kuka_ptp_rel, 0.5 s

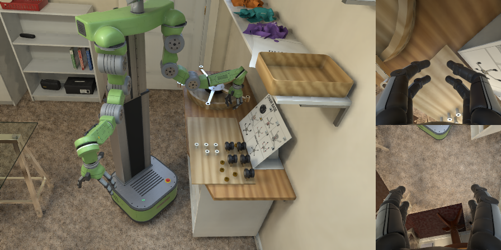R joints 52 -20 75 56 123 144 40, 326 -511 975, 0 0 -100, 86 52 0, 126, tips 18 -74 147, 18 74 147, -18 74 147, -18 -74 147. L joints 51 -7 51 61 130 133 -101, 347 532 910, -1 1 -100, 100 -2 -1, 32, tips 18 24 146, 18 -24 147, -18 -24 147, -18 23 147. Torso joints 792. Base. Camera 1054 -813 1978, -48 59 -65, 74 67 7

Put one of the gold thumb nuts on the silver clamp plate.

L: PTP_REL {A1 -17.87, A2 -0.61, A3 0.06, A4 0.92, A5 -0.18, A6 0.53, A7 2.14}
L: GRIP(31.6)
